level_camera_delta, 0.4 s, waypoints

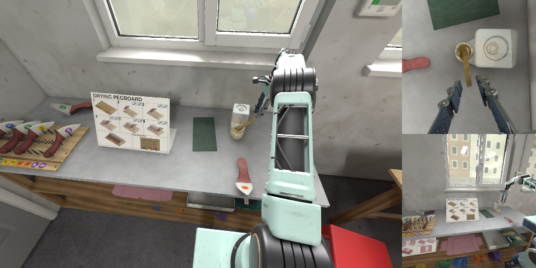R 303 578 658, -15 99 -3, -7 2 100, 36. Base. Head 6 49. Camera 762, 0 75 66, 100 0 0

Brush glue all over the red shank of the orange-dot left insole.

R495530499500500500501 B500500500 E499500
